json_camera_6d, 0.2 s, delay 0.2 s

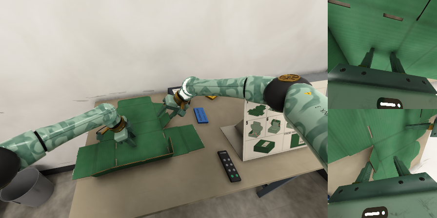R 6 31 683, -51 57 64, -84 -21 -50, 62. L -146 148 650, 33 63 70, -23 -67 71, 45. Base. Camera 569, 0 -73 -68
{"right": {"position": [0.006, 0.031, 0.683], "rotation": [0.153, 0.794, -0.588, -0.844, -0.205, -0.496], "gripper": 0.062}, "left": {"position": [-0.146, 0.148, 0.650], "rotation": [-0.915, 0.397, 0.074, -0.232, -0.666, 0.709], "gripper": 0.045}, "base": [0.000, 0.000, 0.000]}

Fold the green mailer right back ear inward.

{"right": {"position": [-0.030, 0.045, 0.683], "rotation": [0.222, 0.800, -0.558, -0.955, 0.061, -0.292], "gripper": 0.050}, "left": {"position": [-0.146, 0.156, 0.656], "rotation": [-0.917, 0.393, 0.074, -0.229, -0.669, 0.707], "gripper": 0.045}, "base": [0.000, 0.000, -0.001]}
